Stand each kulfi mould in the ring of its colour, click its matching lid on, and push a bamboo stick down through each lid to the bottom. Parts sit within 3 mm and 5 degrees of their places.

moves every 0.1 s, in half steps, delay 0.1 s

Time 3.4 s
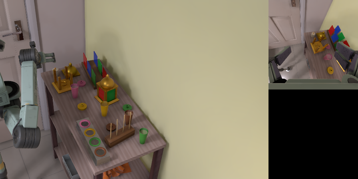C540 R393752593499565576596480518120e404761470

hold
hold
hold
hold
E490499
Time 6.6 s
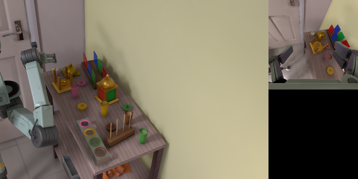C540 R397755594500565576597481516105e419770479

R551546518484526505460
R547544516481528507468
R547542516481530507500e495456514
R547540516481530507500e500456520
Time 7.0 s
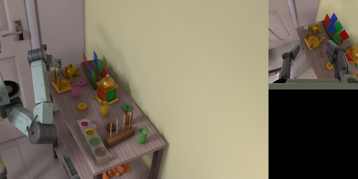C540 R408765598510575566599487500069e417761480

R547542516483530509500
R547542516483530509500
R545540516483530511500e502454528
R543542515485530511500e525478540
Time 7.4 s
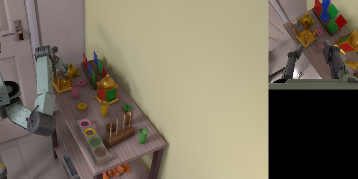C540 R418774602518583552597492479060e417751486

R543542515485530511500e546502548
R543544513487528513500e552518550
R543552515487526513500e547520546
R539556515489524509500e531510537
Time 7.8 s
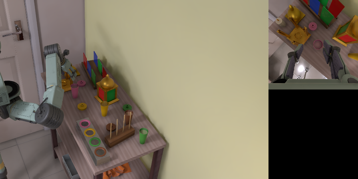C540 R427784605519590539591498459060e427754496

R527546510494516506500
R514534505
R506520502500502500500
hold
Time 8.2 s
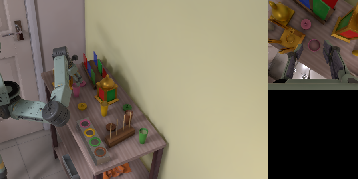C540 R433793607518593533587500451060e429755499

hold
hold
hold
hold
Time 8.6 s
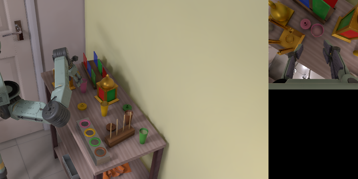C540 R433793607519593533587500451060e429755499

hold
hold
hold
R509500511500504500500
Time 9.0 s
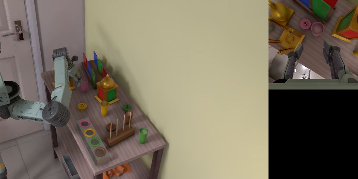C540 R433793607519592533587500451060e429755498

R520500522500508500500e518504525
R528500530500518500500e531512543
R535500537500528500500e534510555
R535502539500532500500e530506556
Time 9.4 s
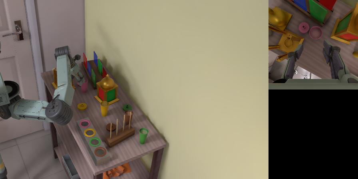C540 R437793612522593531582500442060e435756507

R531502537500528500500e520496550
R524504528500522498500e513494537
R517506519500516498500e514504529
R511512513500508500500e515518519
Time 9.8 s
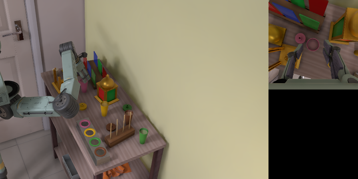C540 R443794619527593526569500428060e439756516

R509518509500504500500e513524513
R504532504e512528505
R500540502e508524497
R500538500e504516494
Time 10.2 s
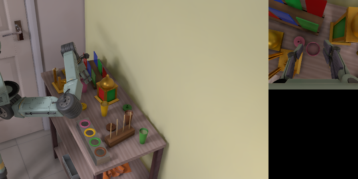C540 R445800621528593525567500425060e441762518

R500530500
R498516500
hold
hold
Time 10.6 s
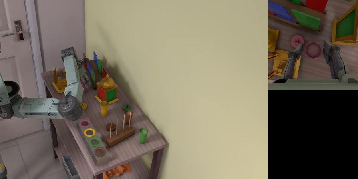C540 R445805621528593525567500426060e442763517

R500500500500500500480
hold
hold
hold
hold
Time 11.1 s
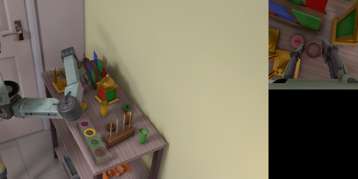C540 R445805621528593525567500425045e442763517

hold
R500498500
R500492500
R502482496
R504464480500502500500
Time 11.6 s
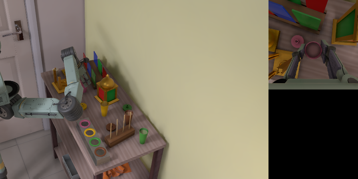C540 R445804621528593525567500426044e441762517

R505448456500506500500
R508448426500516500500
R511456405500524500500
R514468393500528500500
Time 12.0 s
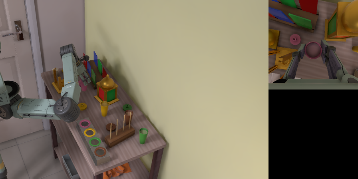C540 R446794609530592523561500420044e435759505

R515474389500532500500
R515480389500532500500e448508422
R514484391498532502500e448512426
R515488389498532502500e443514429
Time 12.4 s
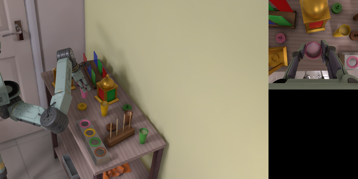C540 R449788585535592517541501409044e424761487

R515488387498532500500e423496428
R513492387498532500500e409484429
R513494387500532500500e413496437
R514500395500526500500e426512448
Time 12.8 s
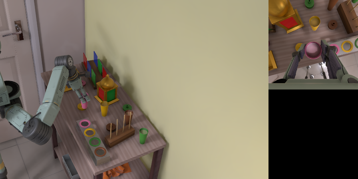C540 R452786560538592507518500402044e406761472

R513508405498518502500e421502456
R507514430498512500500e434498469
R503518458e462510479
R503514484e489512491
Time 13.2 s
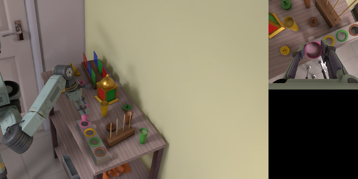C540 R454788543538592502506500400044e393763465

Re498502498
hold
hold
R500510500
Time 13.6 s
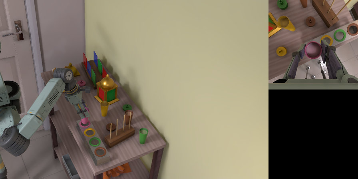C540 R455789541538592502506500400044e392763464

R502522500500500502500
R502536500
R502544502
R500542500
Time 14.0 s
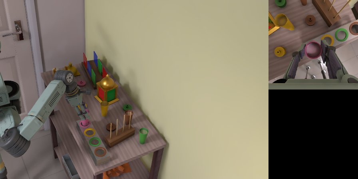C540 R455795541537593502506500400044e393766463

R500534500
R498524500
R498520500
R500510500
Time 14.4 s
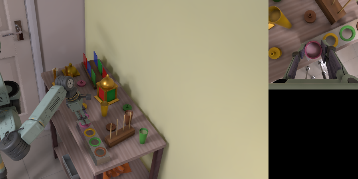C540 R455802542537593502506500400044e392769462

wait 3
R500498500500500500516
hold
hold
R500496500
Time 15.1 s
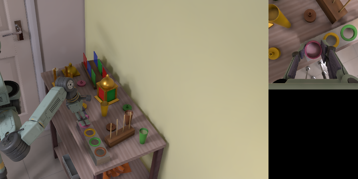C540 R455803542537593502506500400044e392769462

R500490500
R500480500
R500464500
R502454504
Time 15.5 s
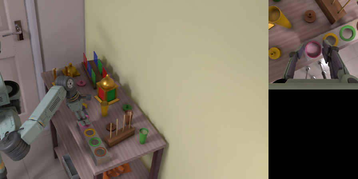C540 R455800542537593502506500400060e392767463

R518450525500494498500
R538456549500490496500
R553470566500484496500
R557484573500480496500
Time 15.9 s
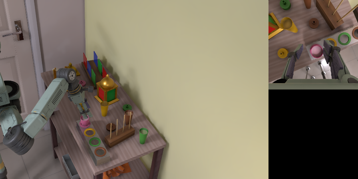C540 R461790549539592504511500401060e402760470

R557494573500480496500
R558498575502480498500
R551510566502484500500
R544518558500486500500
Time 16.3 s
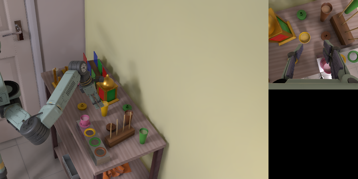C540 R473788565538592510526500403060e416759480

R529524538
R515524517500496498500
R506516504
R500506502
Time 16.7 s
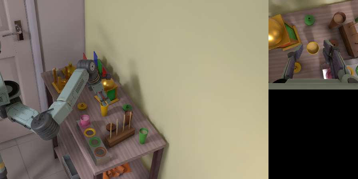C540 R479793572538592512531500405060e420760484

hold
hold
R500512498
R500526498
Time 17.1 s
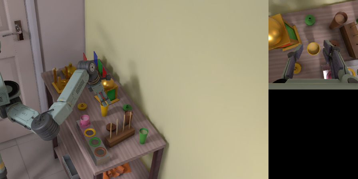C540 R478794572538592512531500405060e420760484

R502538498
R500542500
R500538500
R500528500
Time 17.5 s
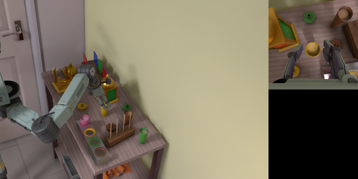C540 R479802572538592512531500405060e421764482

R500516500
hold
hold
hold
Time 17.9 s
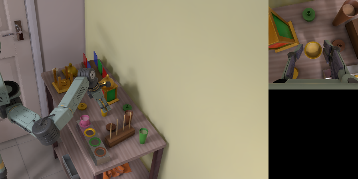C540 R479805572538592512531500405060e421765482

R500498500500500500480
hold
R500500500
hold
hold
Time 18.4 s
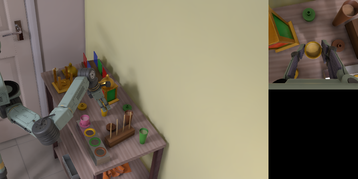C540 R479805572538592512531500405044e421765482

hold
R500496500
R500488500500500500496
R501472492500502500500
R504452476500504500500e489488493
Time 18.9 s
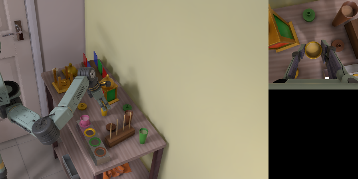C540 R479802571538592512530500405044e420764482

R506442452500510500500
R506446424500518500500
R499456406500524500500
R490466399500526500500
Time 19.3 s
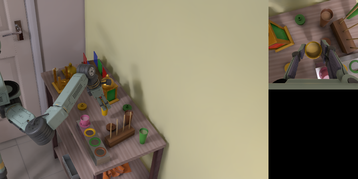C540 R479790556539592508519501402044e412761476

R476476400500528500500
R459480403500528500500
R447488412498524502500
R438498421498522502500
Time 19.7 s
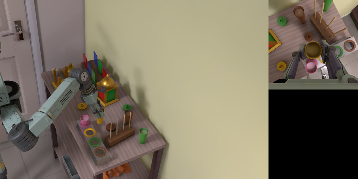C540 R471786535540591500499501400044e396761466

R446508442500516502500
R467518465
R483520483
R494510496
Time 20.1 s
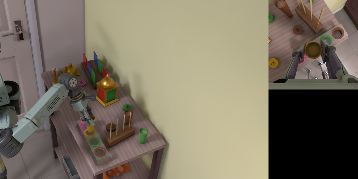C540 R463789526540592497492501400044e386764461

hold
R500500502
hold
R500506500
R500516502500502498500
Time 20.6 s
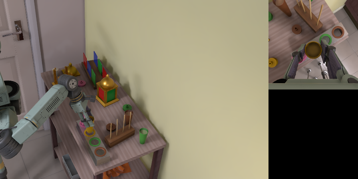C540 R463789526540592497492500400044e386764461

R500530502
R500544502
R500546500
R498538498
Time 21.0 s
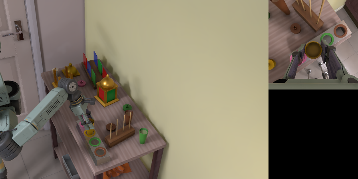C540 R463797526540591497491500400044e385768460

R500528500
R500522500
R500516500
hold
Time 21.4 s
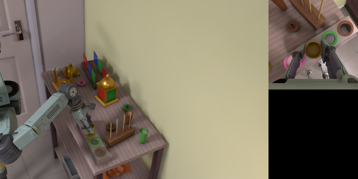C540 R463803526540591497491500400044e385771459

hold
hold
R500500500500500502516
hold
hold
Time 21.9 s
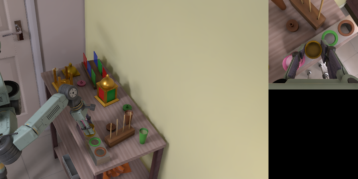C540 R463803526540592497491500400046e385770459

R500498500
R500490500
R500478500
R500464500e506488504
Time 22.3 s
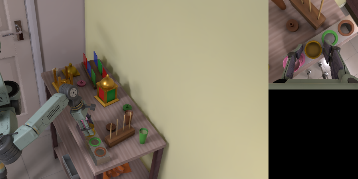C540 R463802526540592497491500400060e385769460

R502454504
R520454530
R538460557498498498500
R553472572498496498500
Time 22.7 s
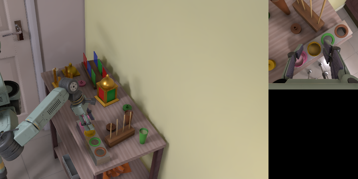C540 R466792531540592497491500400060e393762464

R559484573500496498500
R567490571500496496500
R571494564500496496500
R580496554500496496500
